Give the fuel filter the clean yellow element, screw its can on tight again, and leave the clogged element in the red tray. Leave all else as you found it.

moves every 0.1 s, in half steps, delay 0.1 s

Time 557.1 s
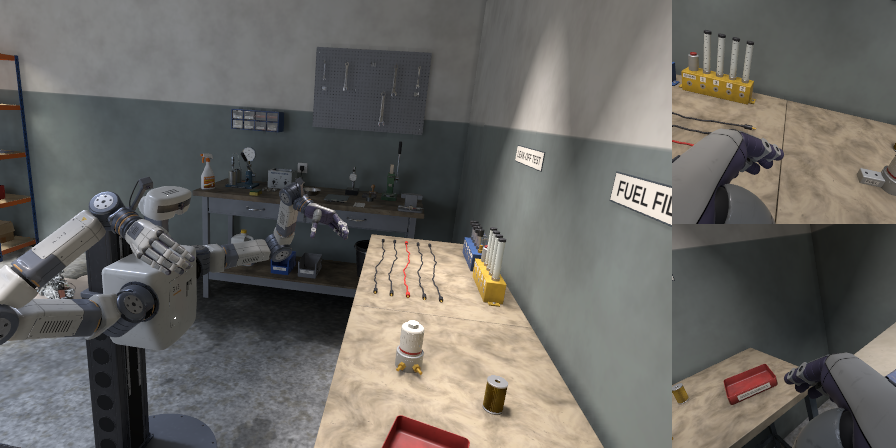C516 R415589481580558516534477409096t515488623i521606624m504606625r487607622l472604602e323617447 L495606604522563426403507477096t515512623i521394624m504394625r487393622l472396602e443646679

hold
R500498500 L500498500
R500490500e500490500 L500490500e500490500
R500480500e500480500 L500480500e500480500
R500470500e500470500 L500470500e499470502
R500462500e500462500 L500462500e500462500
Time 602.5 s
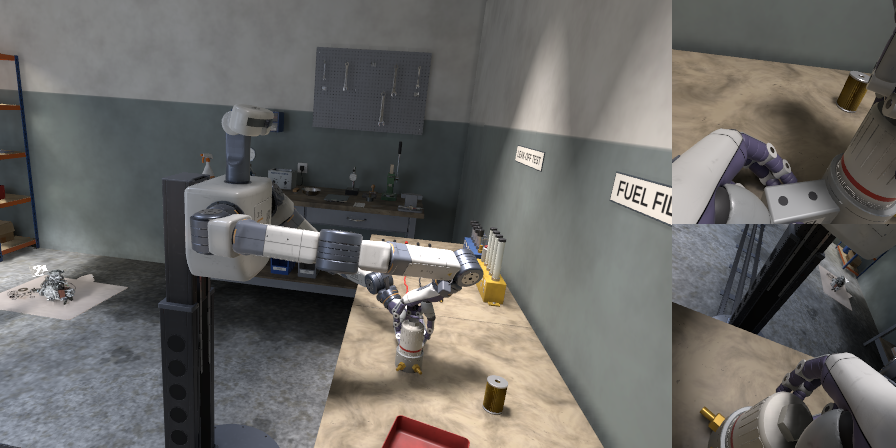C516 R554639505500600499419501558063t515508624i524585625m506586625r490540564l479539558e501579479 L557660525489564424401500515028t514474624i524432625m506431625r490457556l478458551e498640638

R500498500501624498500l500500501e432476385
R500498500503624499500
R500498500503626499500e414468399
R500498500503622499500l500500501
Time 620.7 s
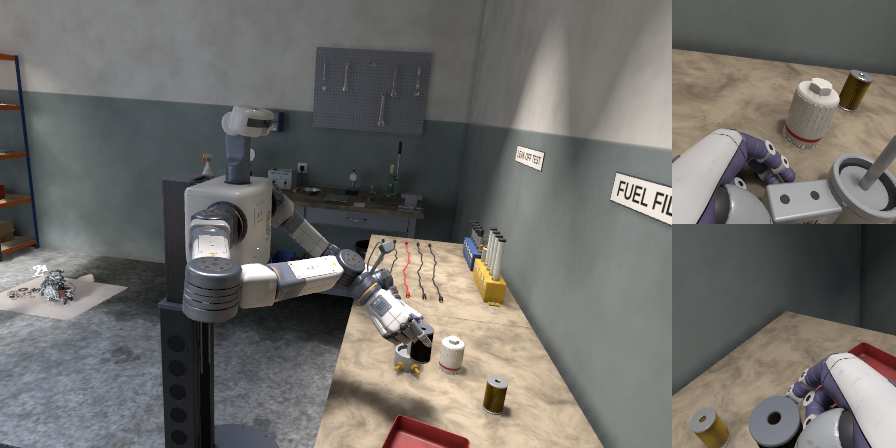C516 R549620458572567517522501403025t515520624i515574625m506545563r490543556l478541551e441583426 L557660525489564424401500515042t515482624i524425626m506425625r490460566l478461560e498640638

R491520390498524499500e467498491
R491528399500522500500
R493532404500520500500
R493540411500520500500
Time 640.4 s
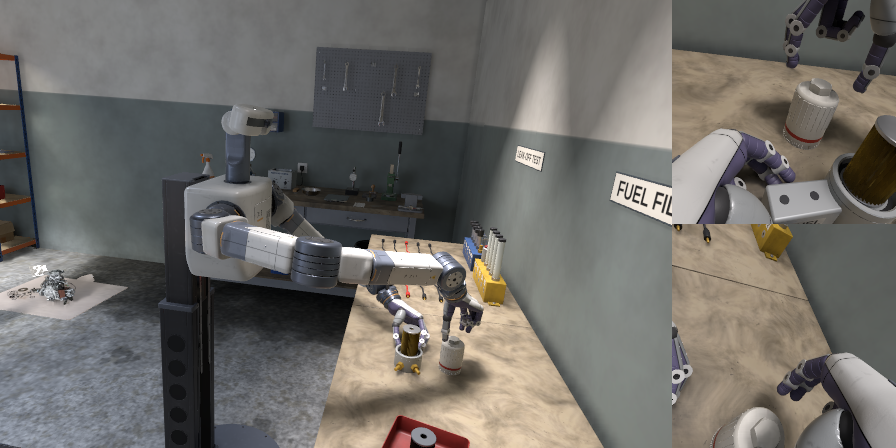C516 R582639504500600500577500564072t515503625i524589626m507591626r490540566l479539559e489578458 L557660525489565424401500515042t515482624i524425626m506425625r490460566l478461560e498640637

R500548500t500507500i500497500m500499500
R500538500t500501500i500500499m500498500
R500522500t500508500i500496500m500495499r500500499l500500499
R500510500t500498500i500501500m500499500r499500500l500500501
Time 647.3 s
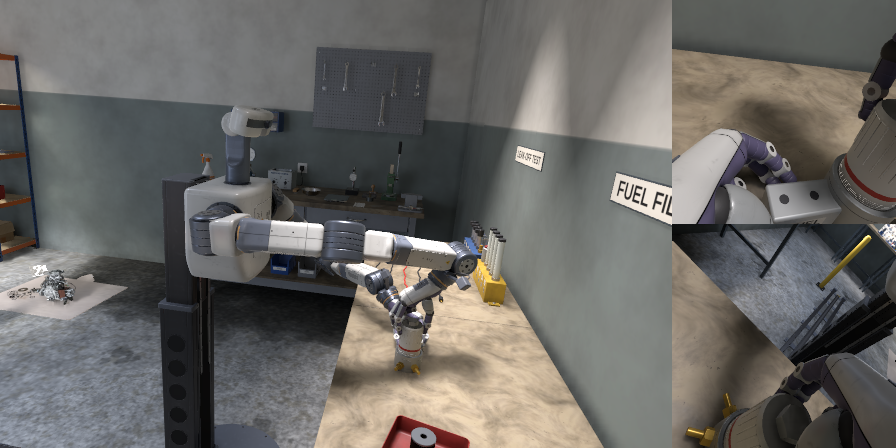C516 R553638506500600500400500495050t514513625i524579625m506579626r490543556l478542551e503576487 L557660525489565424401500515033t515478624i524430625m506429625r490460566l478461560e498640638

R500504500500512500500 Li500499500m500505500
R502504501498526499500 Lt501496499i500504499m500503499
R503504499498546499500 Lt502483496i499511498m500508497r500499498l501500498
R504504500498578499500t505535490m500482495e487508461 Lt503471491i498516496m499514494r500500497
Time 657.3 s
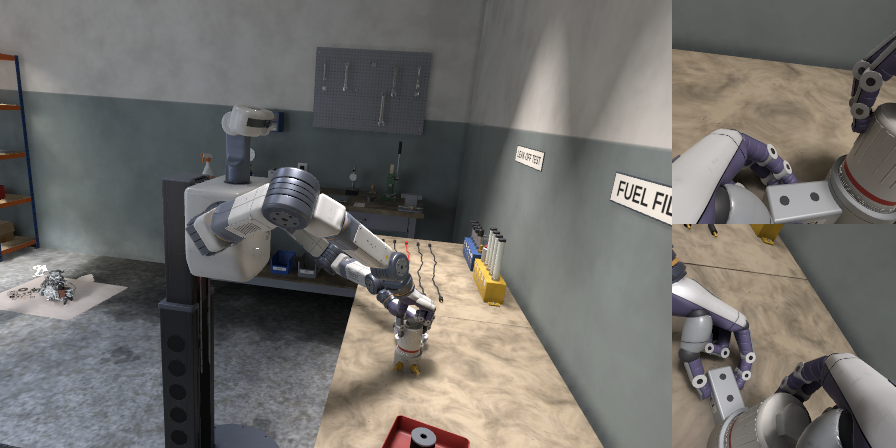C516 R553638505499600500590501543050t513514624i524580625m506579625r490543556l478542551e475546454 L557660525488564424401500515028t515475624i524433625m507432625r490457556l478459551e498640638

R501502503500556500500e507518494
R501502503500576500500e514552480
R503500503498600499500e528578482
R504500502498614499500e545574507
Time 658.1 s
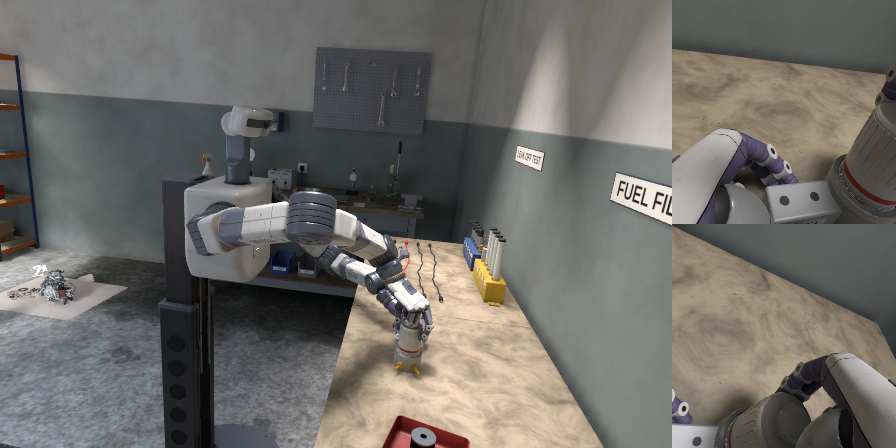C516 R553638505500600501567501426050t515514624i524580625m506579625r490543556l478542551e488557463 L557660525489565424401500515028t515475624i524433625m507432625r490457556l478459551e498640638

R502500501499620502500e557520586
R502500501499620502500e550524582
R502500501497622501500e543524579
R501502503499622502500
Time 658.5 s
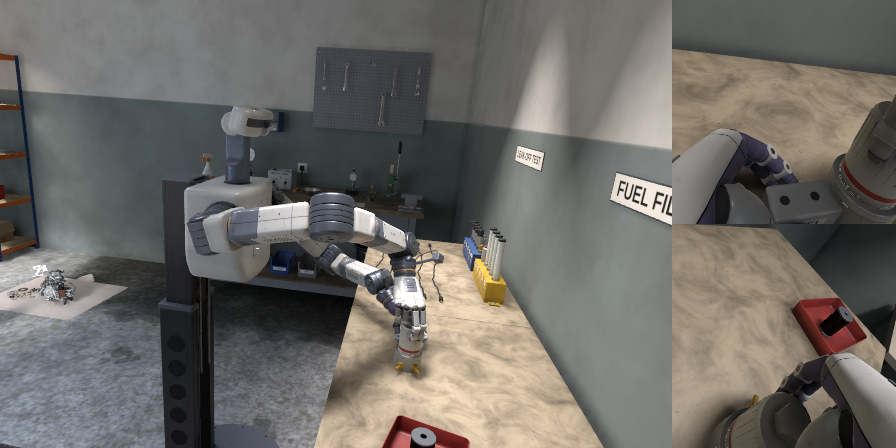C516 R553638505501600501495501400050t515514624i524580626m506579625r490543556l478542551e498560478 L557660525489564424401500515028t516475624i524433625m507432625r490457556l478459551e498640637

R502502501499618502500
R500502500501604503500
R500500500499584502500t504526495i498487498m500488497e516534532
R500500500501552503500t501508500i499496500m500496500
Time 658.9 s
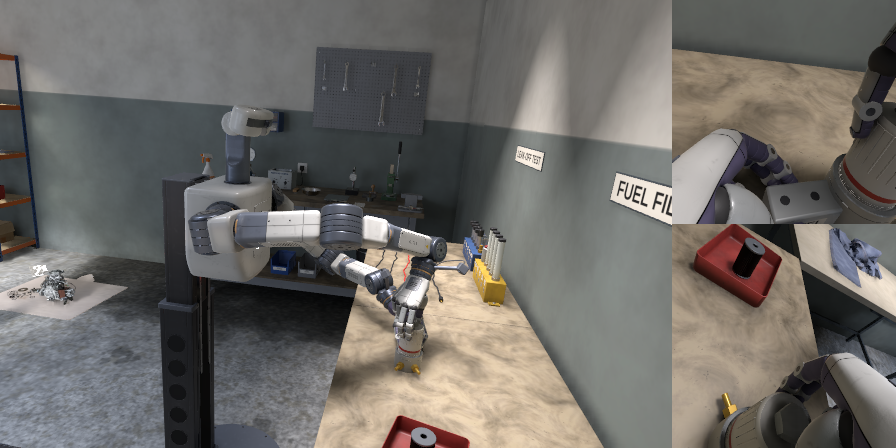C516 R553638505501600500434501425050t515514624i524580626m506579625r490543556l478542551e502568486 L557660525489564424401500515028t516475624i524433625m507432625r490457556l478459551e498640637

Rt500499500i500501500m500501500
Rt500497500i500503500m500503500
Rt501494500i500505500m500505500
Rt501493500i500507500m500507500r500499502l500500503
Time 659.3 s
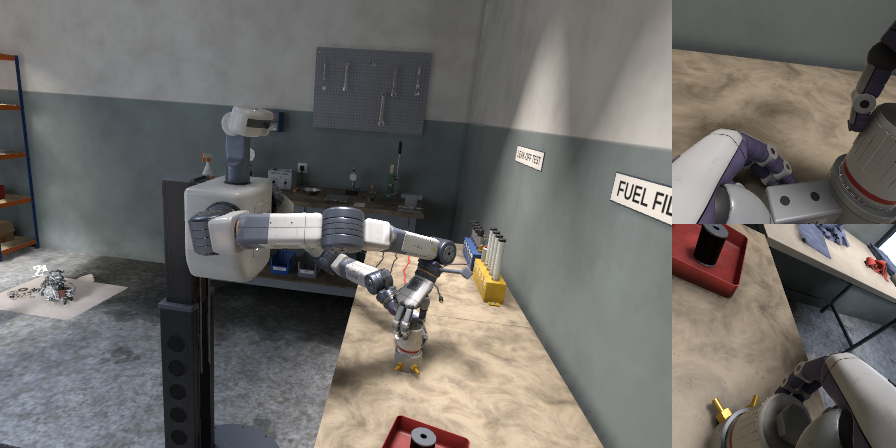C516 R553638505501600500426500432058t514510625i524583626m506583626r490543556l478542551e502569487 L557660525489565424401500515028t515475624i524433625m507432625r490457556l478459551e498640638

Rt501496500i500503500m500505500r500498506l501498505
Rt501500500i500500499m500501500r500499505l501497506
Rt500502500i500498500m500498500r500497504l500499503
R500500500500492500500r500498503l500500502
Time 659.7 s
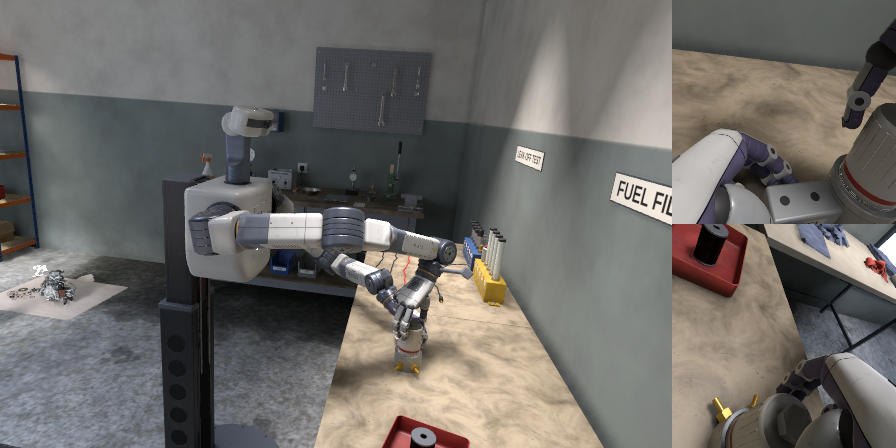C516 R553638506500600500427500432064t515507625i524586625m506586626r490541562l478540557e503569487 L557660525489564424401500515028t515475624i524433625m507432625r490457556l478459551e498640638

R500502500500468500500r500499503l500500502
R500500500500438500500
R500500500500410500500e483462470
R500498500500392500500r500501502l501500501
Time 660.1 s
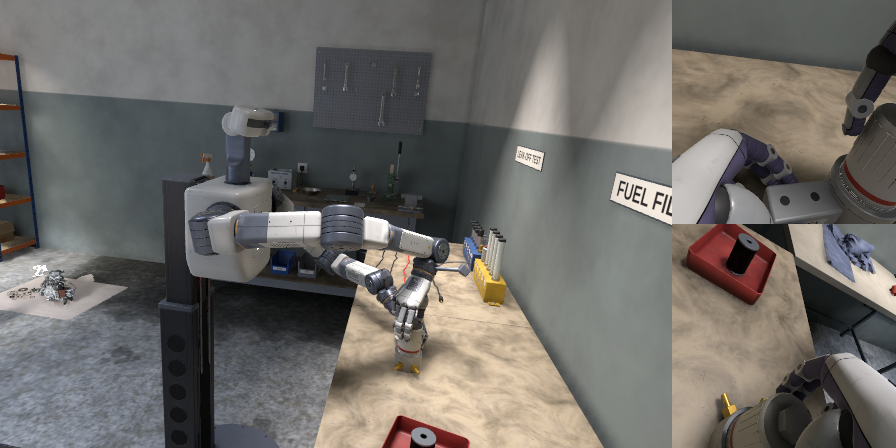C516 R553639506500600500454500411063t515508625i524585626m506585626r490539564l478540558e501566484 L557660525489564424401500515028t515475624i524433625m507432625r490457556l478459551e498640638

R500500500500384500500e470452451
R500500500500382500500
R500500500501380498500l500499501
R498500499501382498500e451470425
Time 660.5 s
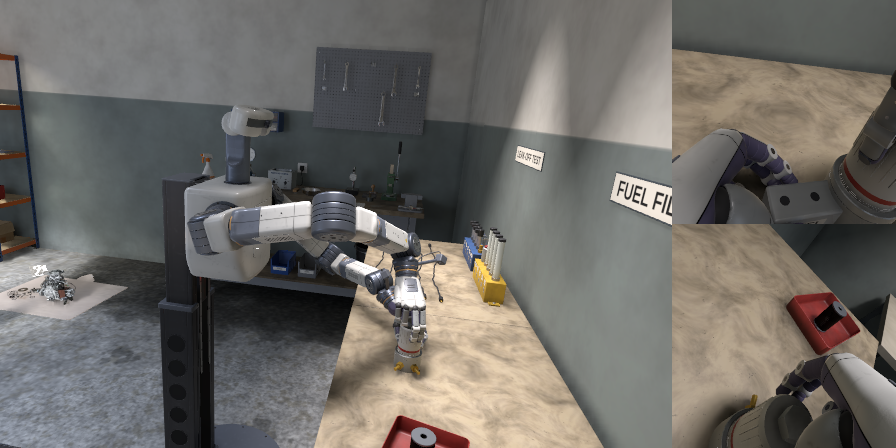C516 R553639506500600500529500404062t515508625i524585626m506585626r490540566l479540559e495558473 L557660525489564424401500515028t515475624i524433625m507432625r490457556l478459551e498640638

R498500499500382500500
R498500499500382500500
R499500502500382500500
R500500500500384500500e434528410
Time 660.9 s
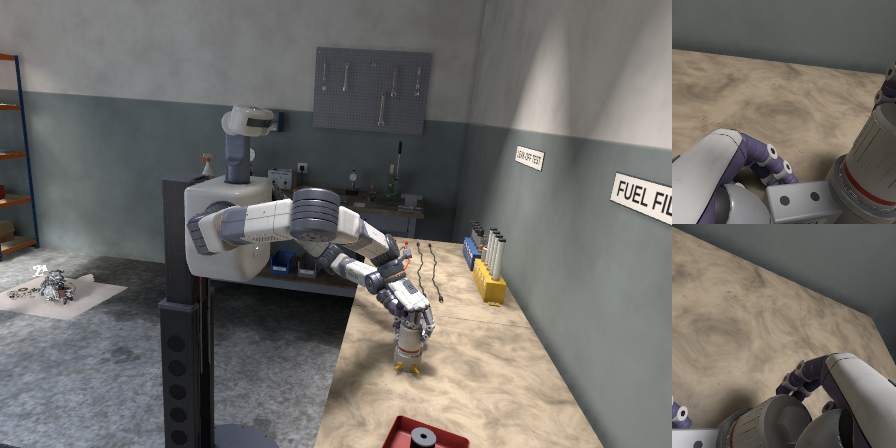C516 R553639506499600500588501452062t515508625i524585626m506585626r490540566l478539560e484556457 L557660525489564424401500515028t515475624i524433625m507432625r490457556l478459551e498640638

R501500498500392500500
R501500498502400501500
R501500498502410501500e463508465
R501500498503420499500
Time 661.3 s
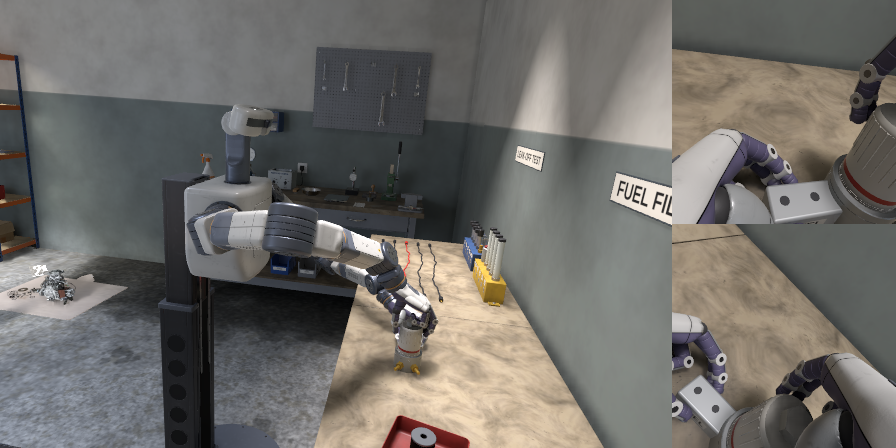C516 R553639506499600499598501518062t515508625i524585626m506585626r490540566l478539560e474560446 L557660525489564424401500515028t515475624i524433625m507432625r490457556l478459551e498640638

R503500497503428499500
R503500497503430499500
R503500499500428500500
R501500498500428500500
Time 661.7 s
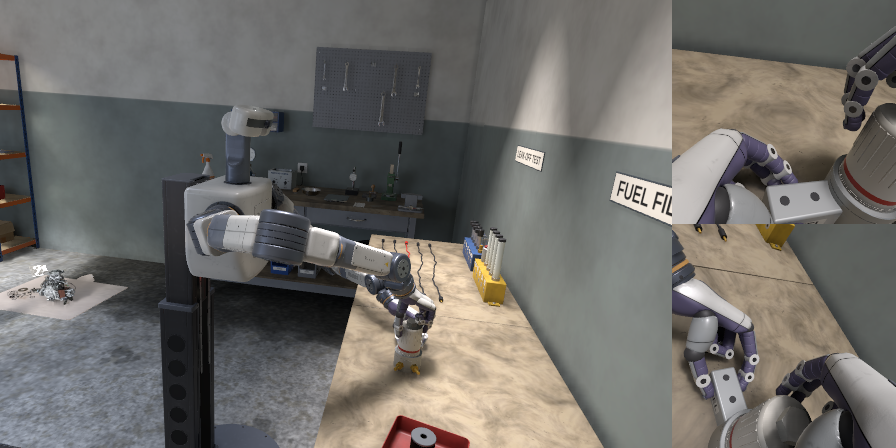C516 R553638506499600500580501561062t515508625i524585626m506585626r490540566l478539560e472565443 L557660525489564424401500515028t515475624i524433625m507432625r490457556l478459551e498640638

R500500500500426500500
R501502498500416500500
R500502500500404500500
R502502501500394500500e554546545
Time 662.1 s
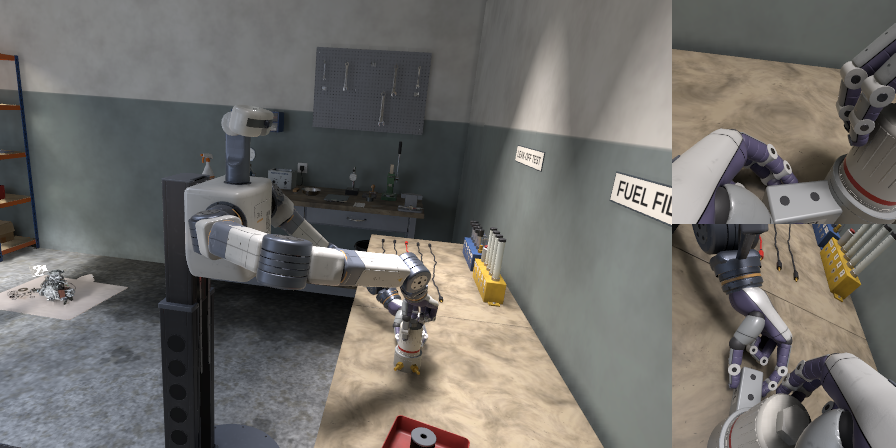C516 R553639505499600499538501593062t515508625i524585626m506585626r490540566l478539560e476577444 L557660525489565424401500515028t515475624i524433625m507432625r490457556l478459551e498640638

R501500503500386500500
R501500503500382500500e577520582
R499500502500380500500
R500500500500380500500
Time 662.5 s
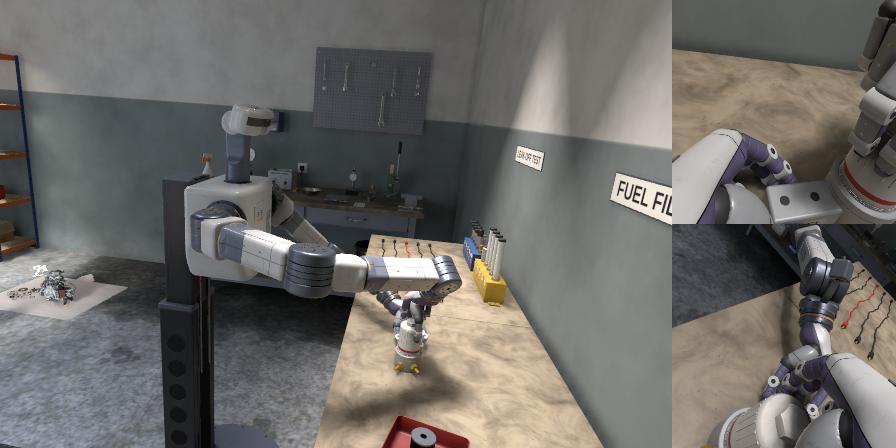C516 R553638506500600500465500594062t515508625i524585626m506585626r490540566l478539560e490582458 L557660525489564424401500515028t515475624i524433625m507432625r490457556l478459551e498640637

R500502500500378500500e569500613
R500500500498378499500
R501498498496380498500m500499500
R501498498496390500500t500504500i500496500m500495500e532482583 Le500502500
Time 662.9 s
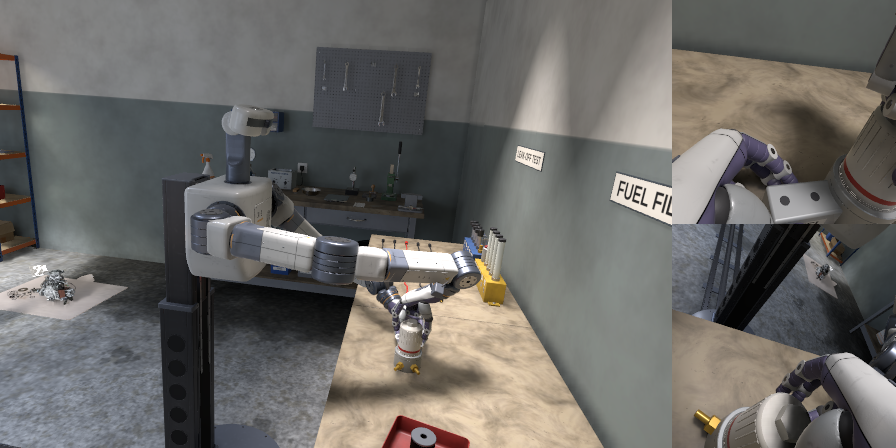C516 R553639506501600501409500541062t515508625i524585626m506585626r490540566l478539560e501582478 L557660525489564424401500515028t515475624i524433625m507432625r490457556l478459551e498640638

R501500498496404500500e518470561
R501498498496432500500t500504500i500496500m500495500
R501498498498466499500t500504500i500495500m500495500
Ri500500499m501500500
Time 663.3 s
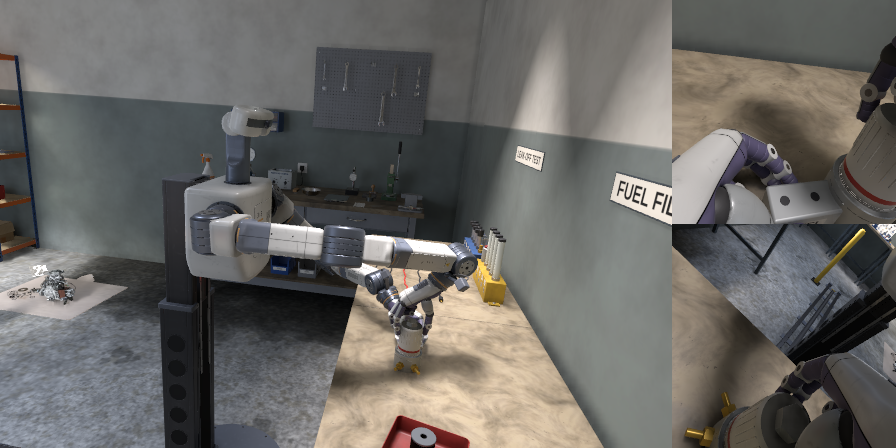C516 R553638506500600500400500495054t515511625i524582626m506580626r490540566l478539560e503578486 L557660525489564424401500515028t515475624i524433625m507432625r490457556l478459551e498640637

Rt500507499i499496499m500496498r500500499l501500499
R501502498498520499500t501521497i499490499m500490497r500500497l501500497
R501502498498548499500t502532493i499483498m500483495e496500485
R501500498500578500500t503533492i499482497m500482495r500500497l501500497
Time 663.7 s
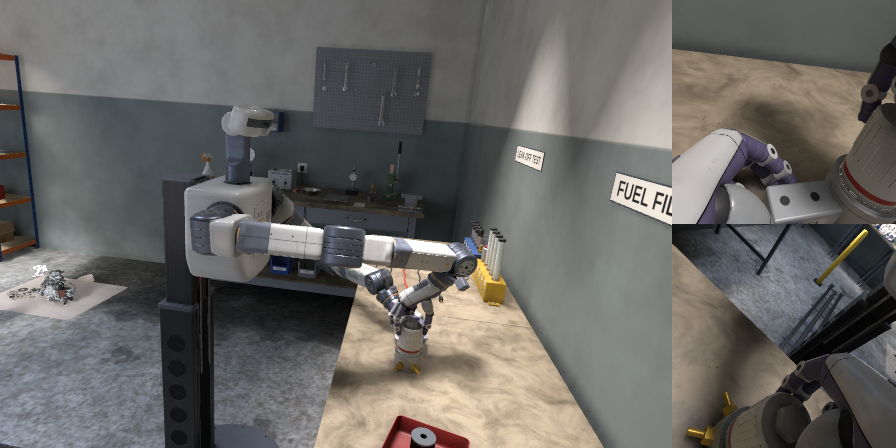C516 R553639506501600500400501502052t514514624i524581625m506580625r490540564l479539558e503578486 L557660525489564424401500515028t515475624i524433625m507432625r490457556l478459551e498640638

R501500498500602500500t504534491i498481497m499480495r500500497l501500497
R501500498500614500500t505534491e465502413
R501500498500620500500r500500497l500500498
R501500498500620500500m500481495r500501497l500500498e440490391
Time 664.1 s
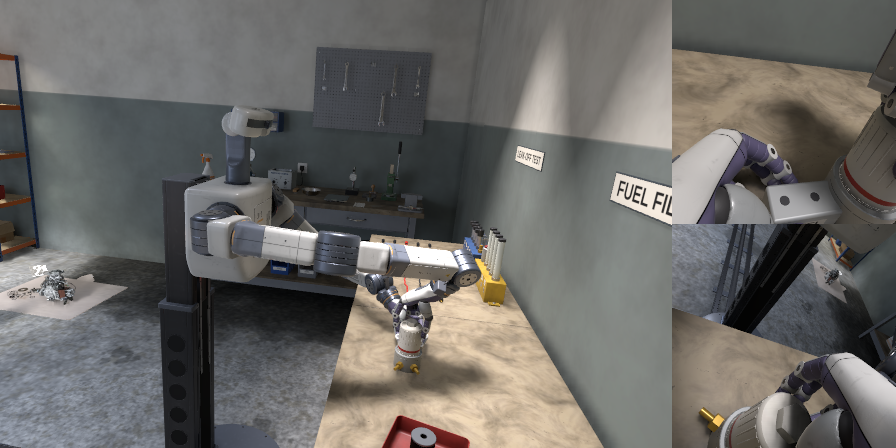C516 R553639506500600498427501569050t514514624i524580625m505579625r490540561l479539555e498579471 L557660525489564424401500515028t515475624i524433625m507432625r490457556l478459551e498640638

R501500498503622499500
R498500499501622498500r500501497l500501498e420478393
R498500499501622498500
R500500500501618498500e424458425
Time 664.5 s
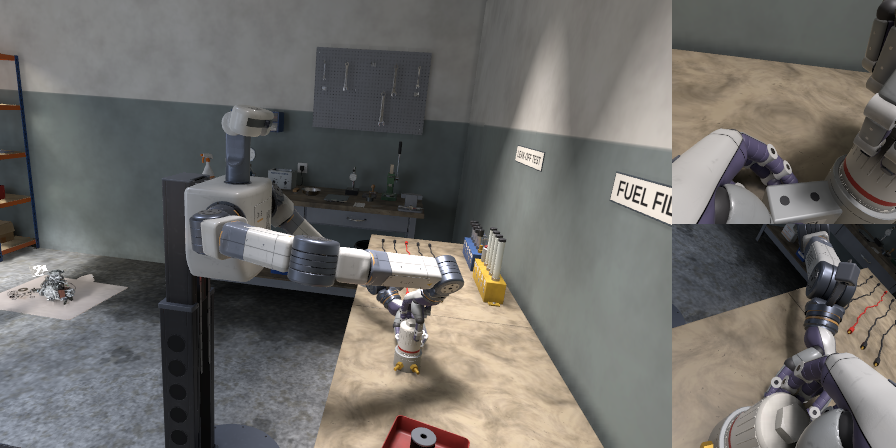C516 R553639505499600498497502600050t515514624i524580625m506579625r490541557l479540552e484576452 L557660525489564424401500515028t515475624i524433625m507432625r490457556l478459551e498640638

R499500502503614499500r500501499l500501499
R499500502501604498500
R499500502501588498500e469430490
R501500503501578498500r499501499l500501499
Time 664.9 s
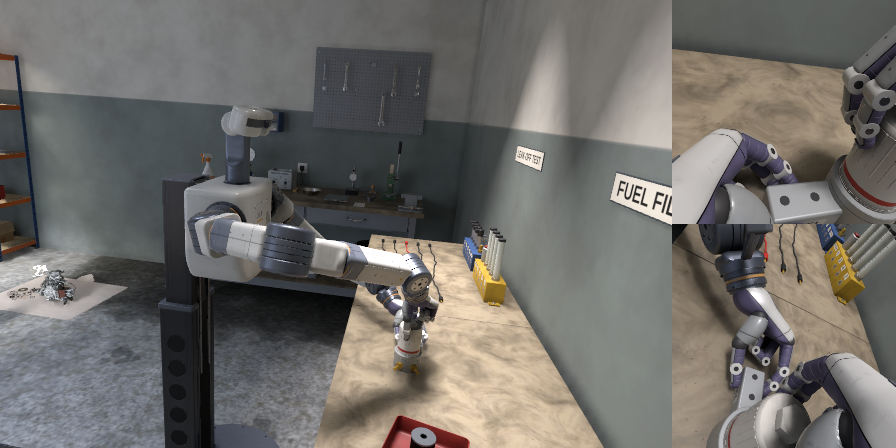C516 R553639505499600499556501583050t515513624i524579625m506578625r490542556l478541551e476569445 L557660525488564424401500515028t515475624i524433625m507432625r490457556l478459551e498640638

R500500504500570500500e501396540
R500500504500562500500
R499500502500554500500e516404567
R499500502502550501500e511440549
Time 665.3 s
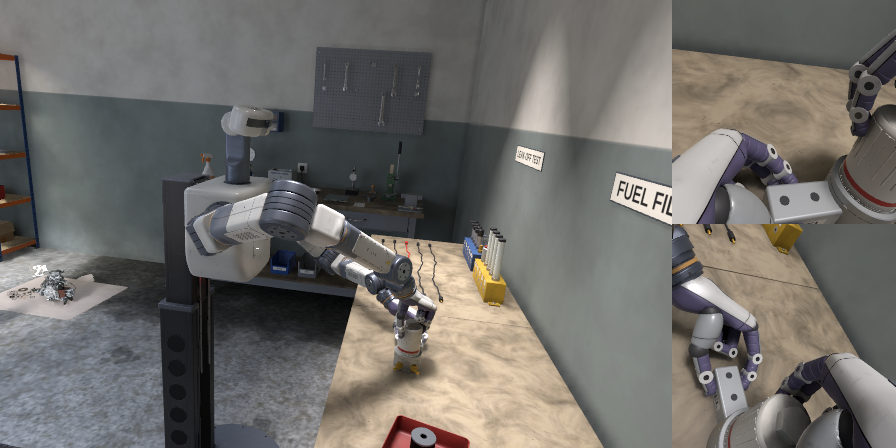C516 R553639505500600500588500548050t514513624i524579625m506578625r490542556l478542551e475547453 L557660525488564424401500515028t515475624i524433625m507432625r490457556l478459551e498640638

R499500502502548501500t506536491m500483495r500501500e507476523
R499500502499552502500e505512498
R501502503499572502500e512548479
R504502502498596499500e523576478 Lt506467488i498517494m498516494
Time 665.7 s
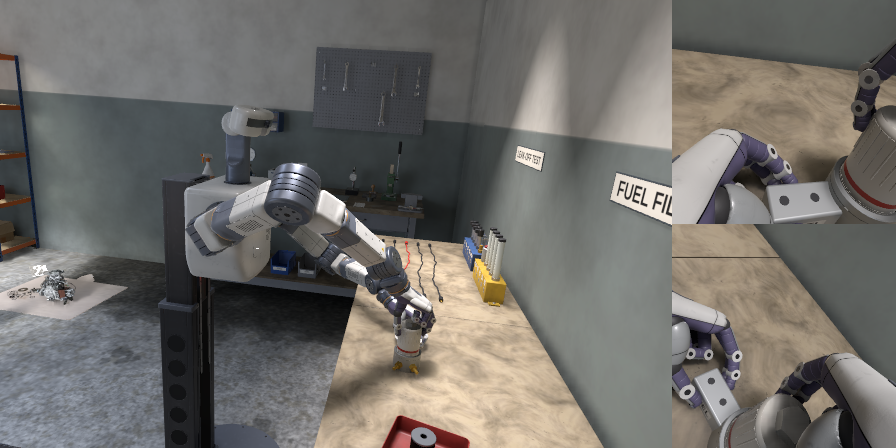C516 R552639505499600500599501515050t514513624i524579625m506578625r490543556l478542551e476547454 L557660525488565424401500515028t514475624i524433625m507432626r490457556l478459551e498640638

R504500502499614497500e542580500
R504500502498620499500
R505500503500622500500
R503500503499622502500e567510584
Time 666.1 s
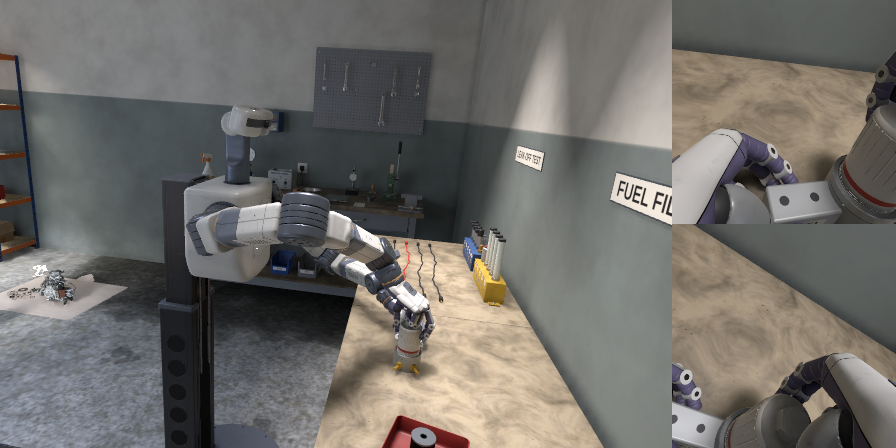C516 R553639505500600501583500444050t514513624i524579625m506578625r490543556l478542551e485557458 L557660525488565425401500515028t515475624i524433625m506432626r490457556l478459551e498640638

R501500503499622502500
R501500503499622502500t507536490e557518586
R501500503499622502500
R501500503499620502500e545528578
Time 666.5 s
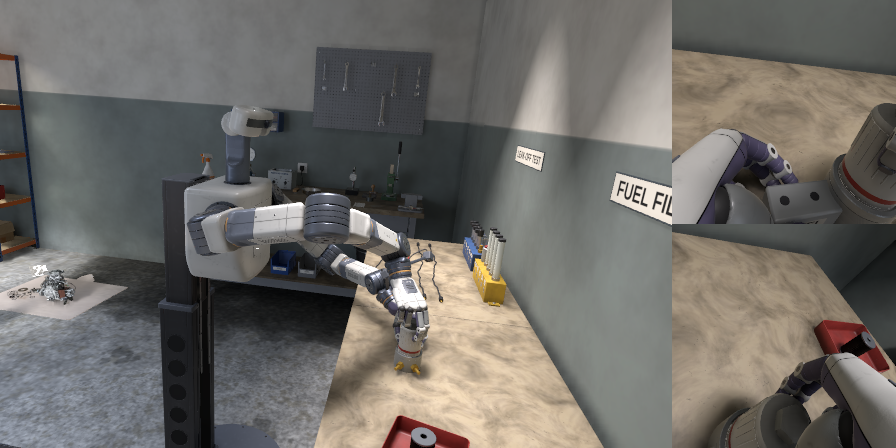C516 R553639505501600501519501402050t516513624i524579625m506578625r490543556l478542551e495560473 L557660525489565424401500515028t516475624i524433625m506432626r490457556l478459551e498640638

R498502504499620502500
R499502502499620502500e532538561
R499502502501610503500
R501500503501592503500t503529494i499486498m500486497 Lt503467487m499515494
